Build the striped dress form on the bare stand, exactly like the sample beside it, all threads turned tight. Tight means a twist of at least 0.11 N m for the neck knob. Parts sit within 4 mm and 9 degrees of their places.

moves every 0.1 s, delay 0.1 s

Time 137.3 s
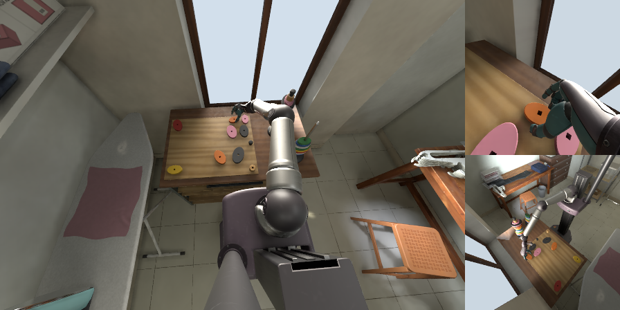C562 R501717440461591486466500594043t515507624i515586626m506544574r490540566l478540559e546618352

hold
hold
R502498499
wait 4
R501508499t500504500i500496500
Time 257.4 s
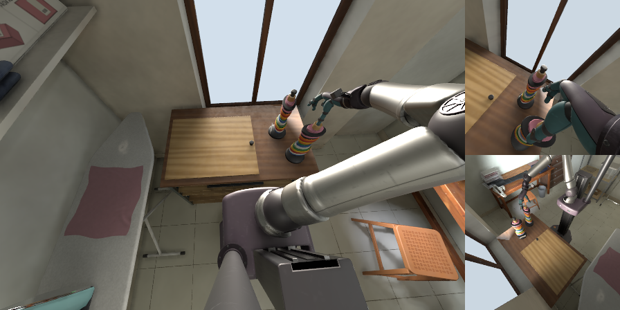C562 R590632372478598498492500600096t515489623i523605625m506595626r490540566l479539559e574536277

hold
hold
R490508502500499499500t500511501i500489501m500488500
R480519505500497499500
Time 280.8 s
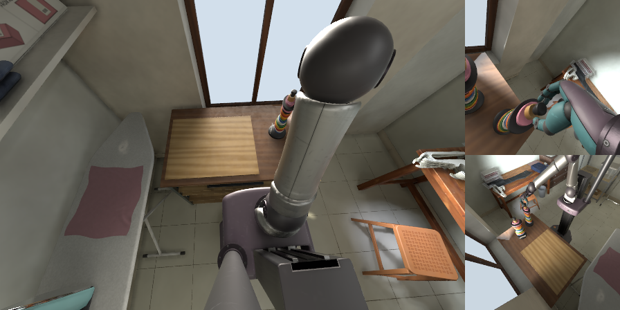C562 R600639368499600499583502555036t515521624i524572625m506572625r490540566l479539560e537531297

R501498499501468499500e535495473
R501498499501470499500
R501499499501471500500e538500475
R501498499501470500500
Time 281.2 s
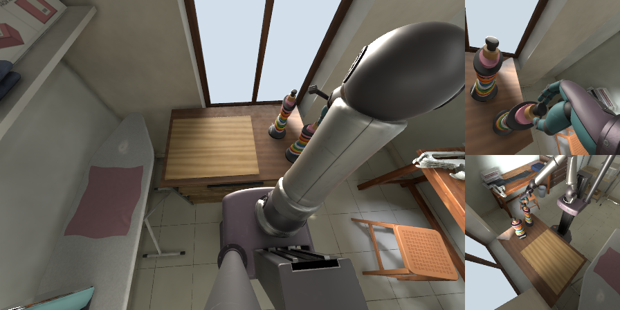C562 R600639368500600499562501578036t515521624i524572625m506572625r490540566l478539560e546530290

R501498499501470500500e539504477
R501498499501470500500
R500499499501468500500e537508482
R499499500500459500500
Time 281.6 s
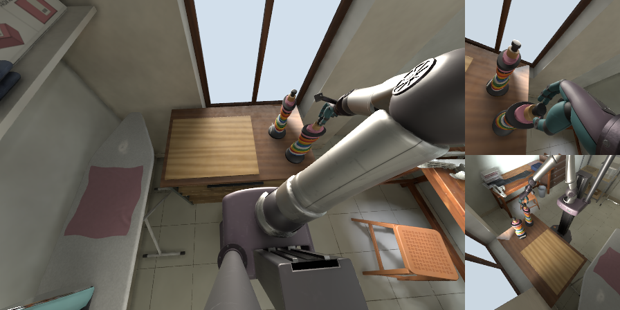C562 R600638368500600499533501594036t515521624i524572625m506572625r490540566l478539560e559531283

R500499500500447500500
R500498500501437501500
R502498499501434501500
R502499498501448501500
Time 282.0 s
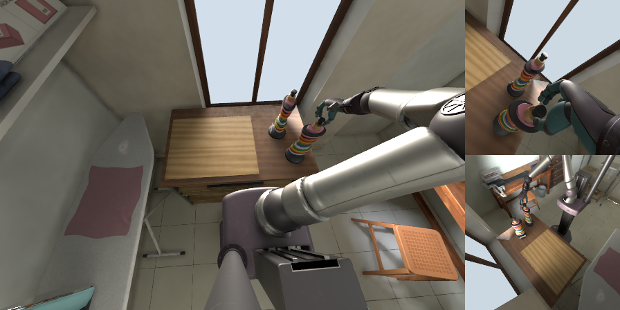C562 R600638369500600499474501597036t515521624i524572625m506572625r490540566l478539560e575537277

R501500497501469500500
hold
hold
hold
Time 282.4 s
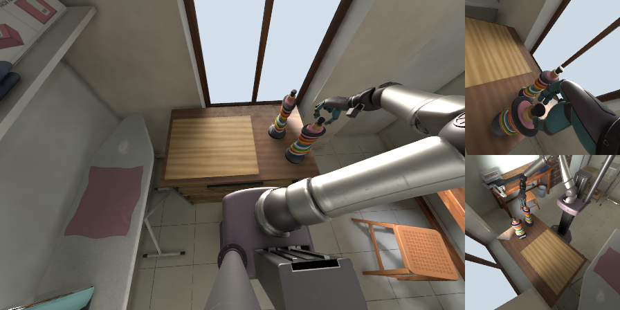C562 R600638368500600500441500581036t515521624i524572625m506572625r490540566l478539560e587544277

hold
R499500499499501500500t500505500i500495500m500496500
R499500499500502500500
R499499499500503500500i500495500m500496500
R499499499500503500500t500504500i500495500m500496500
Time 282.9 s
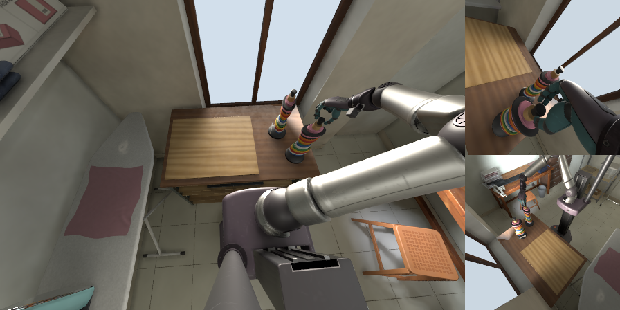C562 R600638368500600500442500582028t515525624i524568625m506569625r490540566l478539560e587544277

R499499500500504500500t500504500i500495500m500496500
R499499500500505500500t500499500i500495500m500496500
R499499499500507500500i500500499m500496501
R499500499500511500500t501507498i499497499m500499499l501500499
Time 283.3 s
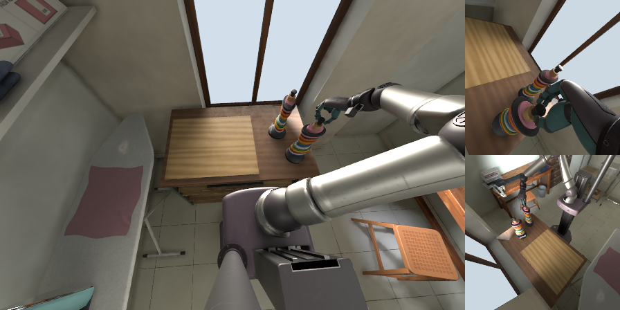C562 R600638368500600500445500584024t514526625i524564626m506565625r490540566l478539560e586544277

R500500499500528500500t502519496i499493498m500495498r500500497l501501498
R500500499500546500500t502521494i498490497m499493496l501500497
R499500499500555499500t502519495r500500497l501500497
R499500499500554499500i498490497m499492497r500500497l501500497
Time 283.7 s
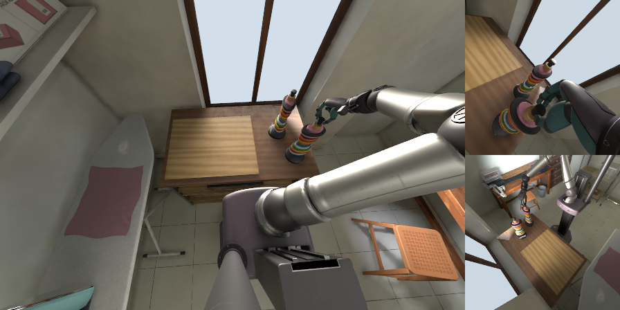C562 R600638368499600500470500595021t514528624i524563625m507565625r490540564l479539558e579539277

R500500499500549499500t503519494m500492497r500500497
R500500499500542500500t503521493i498488496m500491496r500500497l500500498
R500500499501536500500t504524492i498487496m500489496r500500497l500500498e457490520
R500500499500531500500l500500498
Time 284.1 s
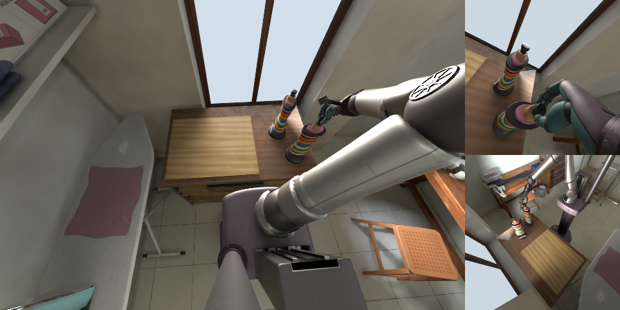C562 R600638368500600499527501596021t514528624i524563625m506565625r490540561l479539555e562531282

R499500499500530499500r500501497l500501498e461496522
R499501499500529499500l500501498
R499501499500530500500e461501524
R499500499500531500500e463503525
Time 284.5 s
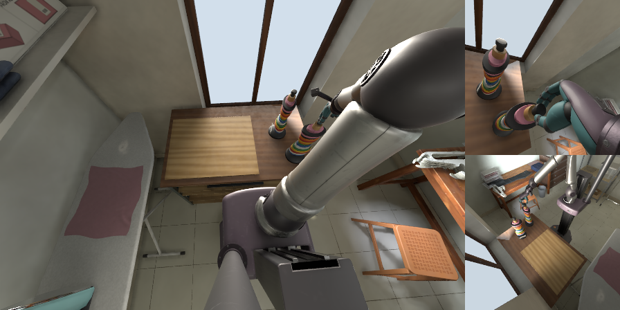C562 R600638368500600500559500581020t514528624i524563625m506565625r490541558l479540552e549530288

R500501499499532500500r499501499l500501499
R500501499499533499500
R500501499499543499500e462513533
R500501499499555499500r500502499l500501500
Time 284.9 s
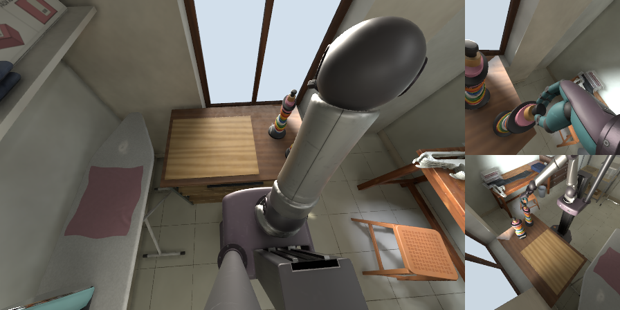C562 R600638368499600501583500555020t514529624i524563625m506565625r490542556l478541551e537531296

R500501499499565499500
R499501499499569499500
R499501498499570500500
R499501498499570500500
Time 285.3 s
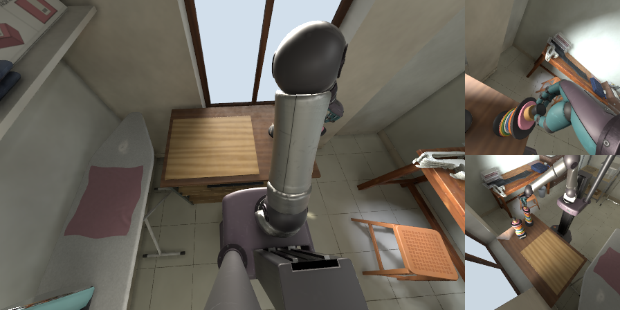C562 R601638368500600501598500482020t514529624i524563625m506565625r490543556l478542551e524541315

R499501499499570501500
R499501499499570501500
R499502499500570501500
R499502499500570501500
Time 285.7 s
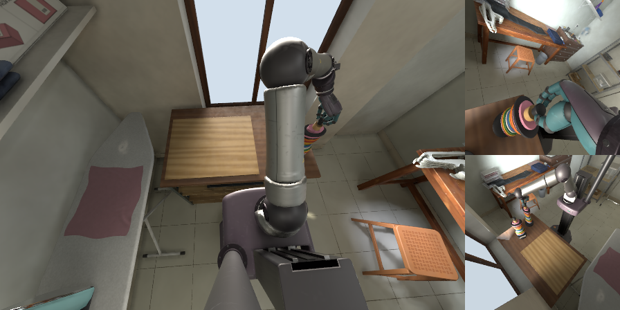C562 R601638368501600500555500416020t514528624i524563625m506564625r490543556l478542551e528555331

R498502499500569501500
R499502499500567502500
R499502499500549502500
R499502499500528502500
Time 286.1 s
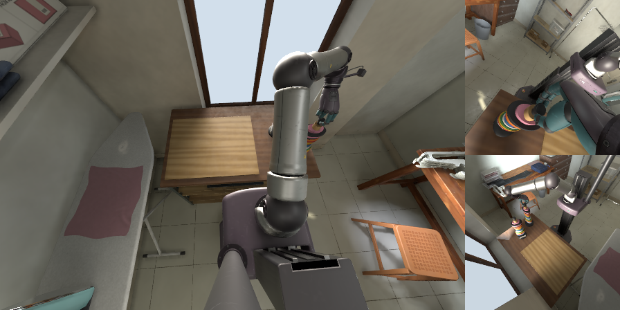C562 R601638368501600500489500401020t515528624i524563625m506564625r490543556l478542551e538564338

hold
hold
hold
Rt502524492i498486495m499490496
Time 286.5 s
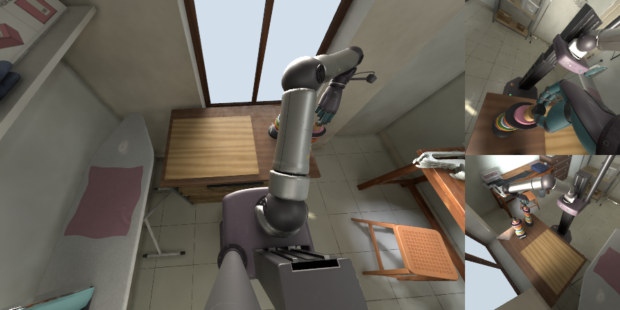C562 R601638368500600499465500407020t515528624i524563625m506564625r490543556l478542551e543566339

Rt501514496i499492497m500495498
R498501499500498500500t500501500i500499500m500499500
R498501499500495500500t500498500i500502500m500502500
R499501499501492500500t500496500i499504500m500504500
R499502499501481500500t500494500i500508500m500507500r500499502l500499501
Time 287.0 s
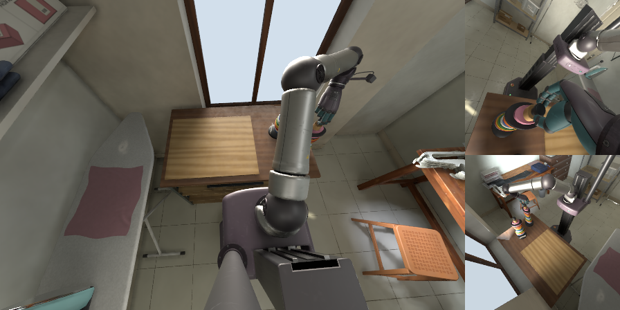C562 R600638368500600499467499406024t515526624i525565625m506566625r490543556l478542551e543566339

R499501499501463500500t500494500i499508500r500498504l501498503
R500499499500446500500t500497500r500497505l501498506
R499498499500435500500i500501500r500499506l500499504e461468477
R500498499500431500500t500501500i500499500l500500502
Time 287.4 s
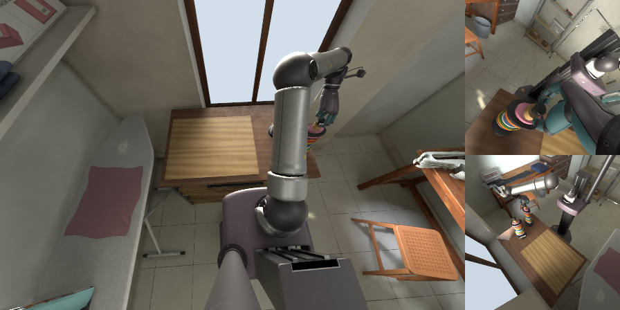C562 R600639368500600500508501400037t515521624i524573625m506572625r490541560l478540555e536563337

R500498498500429499500r500501503l500500502
R500499499500429499500r500500502
R500499499499429499500r500500502
R499499499499430499500l501500501
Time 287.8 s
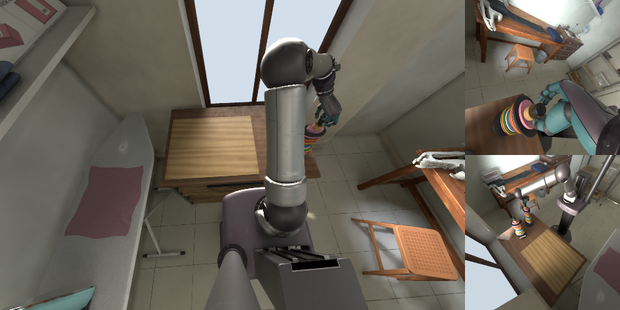C562 R601639368500600500583501444036t515521624i524572625m506572625r490541565l478540558e524547322

R499499499500430499500r500499501l501500501
R499500499500431500500r500499501
R499500499501433500500l500499501
R499500499501438500500
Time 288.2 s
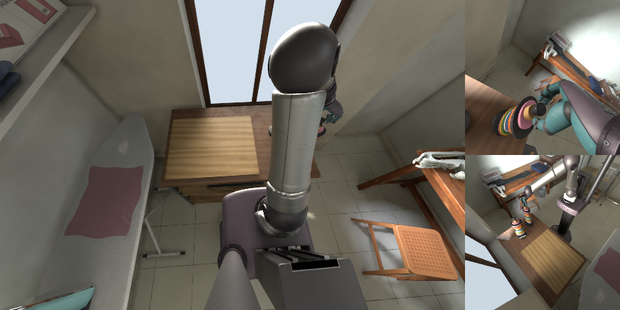C562 R601639368499600499600501509036t515521624i524572625m506572625r490540566l479540559e526538310

R500499499501449499500
R500498499501459499500
R500497499501466499500
R501498499501470500500e535495474
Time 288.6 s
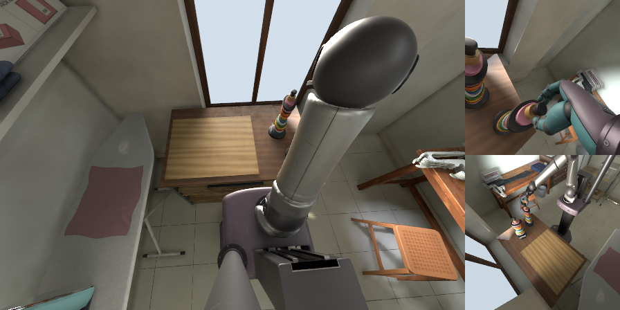C562 R600639368500600499579501562036t515521624i524572625m506572625r490540566l478539559e537531297

R501498499501471500500
R501498499501471500500e537500476
R501498499501471500500
R501498499501471500500e538504477
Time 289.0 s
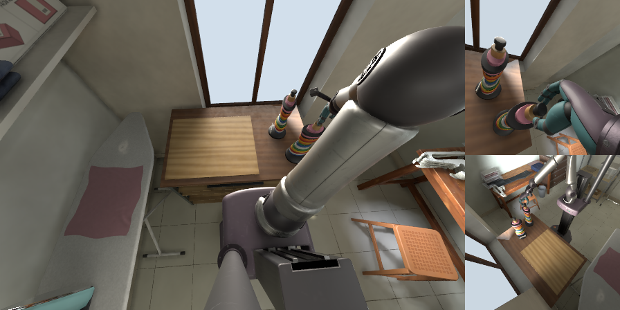C562 R600639368500600499551501586036t515521624i524572625m506572625r490540566l478539559e553530286

R500498499501471500500
R500499499500465500500
R500499499501457500500e551516478
R501499499501448500500
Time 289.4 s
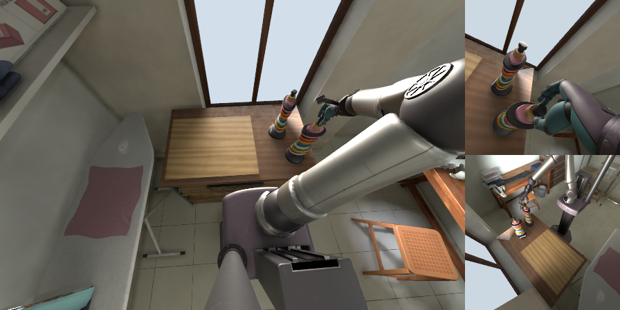C562 R600639368500600499521501598036t515521624i524572625m506572625r490540566l478539559e562532281

R501498500501440500500
R501498499501439500500
R501499499501456501500
R501500498500476501500
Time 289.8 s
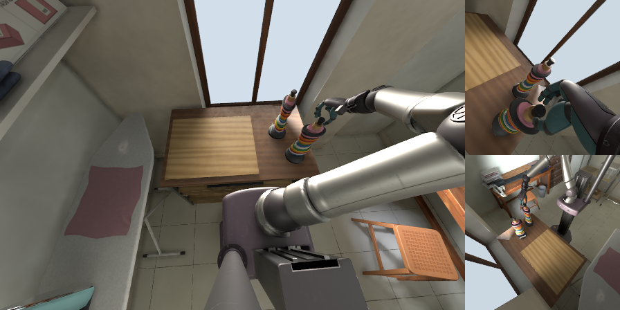C562 R600638369500600500453500588036t515521624i524572625m506572625r490540566l478539559e584542277

hold
hold
hold
Rt500501500i500499500m500499500
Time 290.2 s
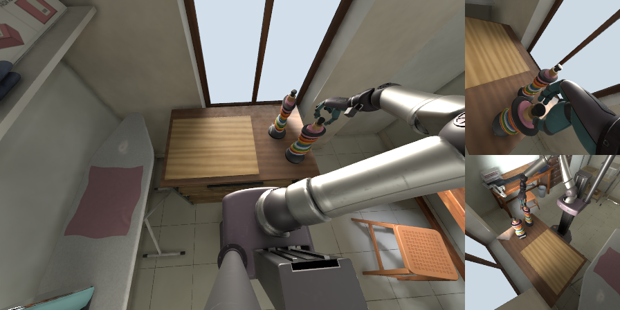C562 R600638368500600500446500584035t515522624i524572625m506572625r490540566l478539559e586544277

R499499499500501500500t500505500i500495500m500495500
R499499499500502500500
R498499499501503500500t500505500i500495500m500495500
R499500499501503500500t500504500i500495500m500495500
R499500499500504500500t500499500i500495500m500495500
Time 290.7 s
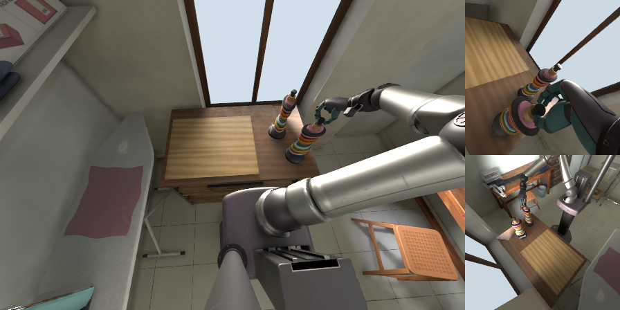C562 R600638368500600500449500586025t515526625i524566625m506566625r490540566l478539559e585543277

R499500499500505500500t500499500i500495500m500498500
R499500499500507500500t501510498i499496499m500497499r500500499
R500500498500511499500t502521494i499493497m500493496r500500497l501501498
R499500498500528499500t503528491i498490496m499489495
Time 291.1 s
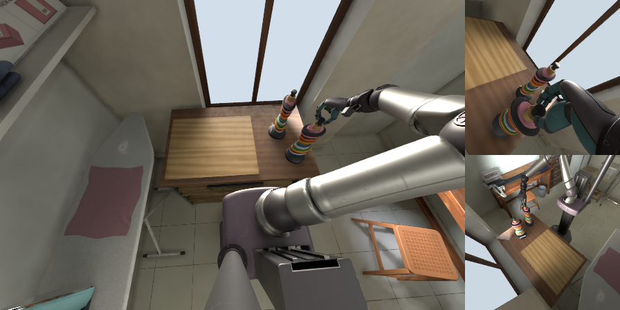C562 R600638368500600500454500589023t515526624i524563626m506564625r490540566l478539559e584542277

R499500499500545500500i498489496r500500497l501501497
R499499499500553500500i498488496m499488495r500500497
R499500499500552500500i498487496r500500497l500500498
R499500499500547499500r500500497l500500498
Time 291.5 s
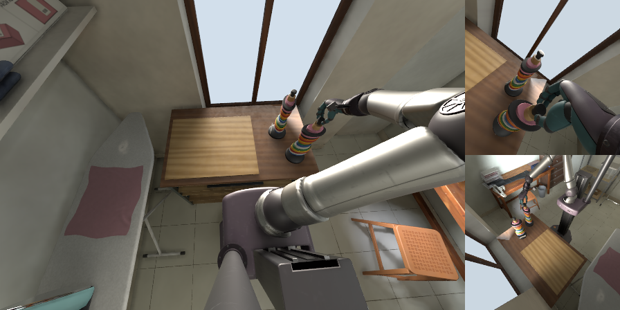C562 R600638368499600500499500600020t514529624i524564625m505564625r490540562l479540556e574536277

R499500499500541499500e450486522
R499500499500535499500r500501497l500501498
R499500499500531500500e460495522
R499500499500529500500r500501498l500501498
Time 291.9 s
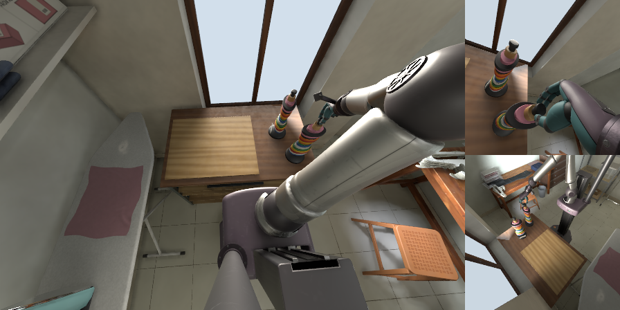C562 R600638368500600500548500588020t514529624i524564625m505564625r490541558l478541553e554530285

R499500499500529500500e461500524
R499500499500530499500r500501498l500501498e461502525
R499500499499532499500
R500500499499533499500
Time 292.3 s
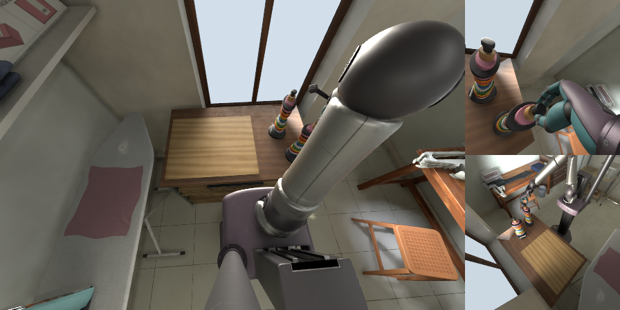C562 R600638368499600501571500570020t514529624i524564625m505564625r490541557l478542552e544530291

R500500499499536499500t505524492r499502499e464509529
R500500499499546499500
R500500499499557499500
R500500499499565499500
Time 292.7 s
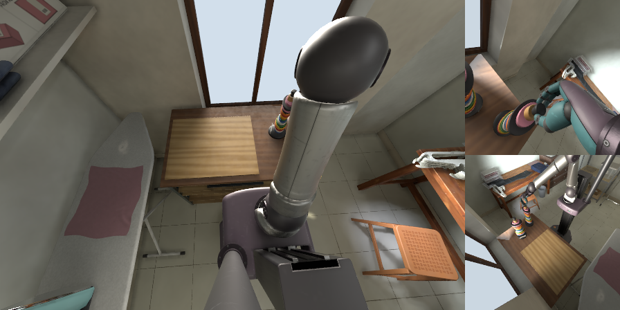C562 R600639368499600501595501532020t515529624i524564625m505564625r490543556l478542551e533532300

R499500499499568499500
R499500499499569500500
R499500499499569500500
R499500499499569501500
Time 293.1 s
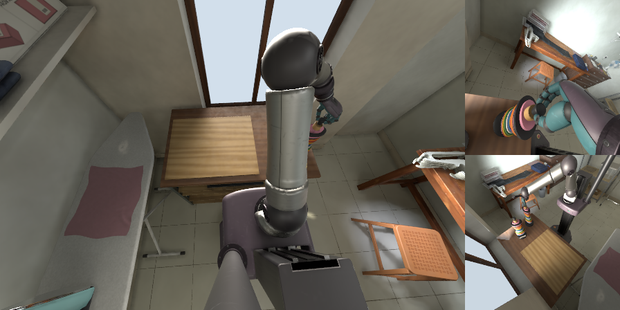C562 R601638368500600501590500457020t515529624i524564625m505564625r490543556l478542551e524542316

R499501499499569501500
R499501499499569501500
R499501499499569501500
R499501499499569502500
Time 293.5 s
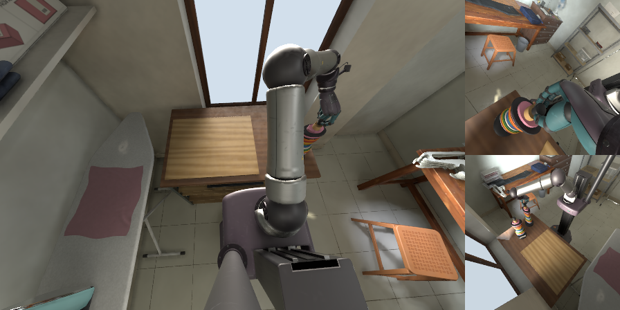C562 R601639368502600501523501403020t516529624i524564625m505564625r490543556l478542551e531559334

R499501499499564502500
R499501499499545502500
Rt502525491m500489496
hold
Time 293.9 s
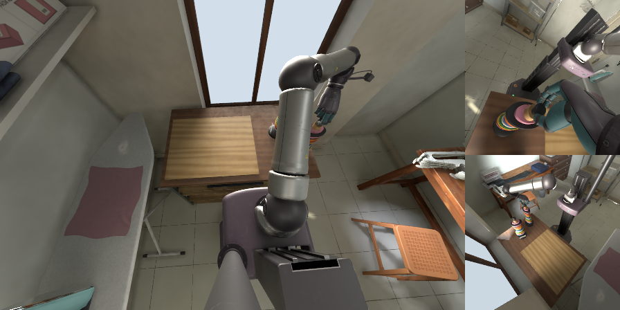C562 R600639368501600500469500405020t516529624i524564625m505564625r490543556l478542551e541566339

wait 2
Rt502523492
R499500499500499501500t501511497i499494498m500495498
R499501499500497501500t500499500i500501500m500501500
R499501499500494501500t500498500i500503500m500502500
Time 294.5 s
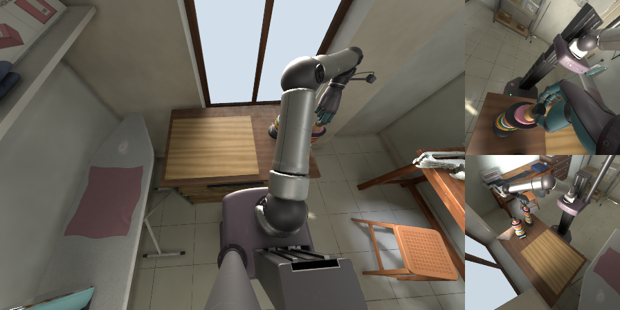C562 R601639368500600500465500406021t515528624i524564625m506564625r490543556l478542551e543567339

R499500499500488500500t500496500i500504500m500504500
R499500499500471500500t500494500i500507500m500507500r500498502l500499502
R499500499500453500500r500499504
R499499499500440500500t500497500i500503500m501503500r500498507l501498506
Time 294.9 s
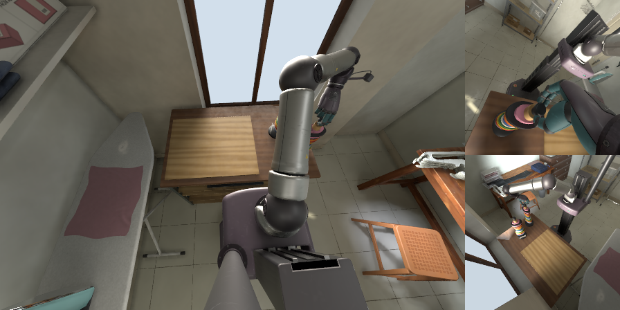C562 R600639368500600500484500401032t515523624i524570625m506570625r490542557l478541552e537564338

R499498499500434500500l501499503e462466473
R499498499500432500500r500499503l501498504
R499498499499431500500r500500502l501499503
R499499499499431499500t500501500r500500502
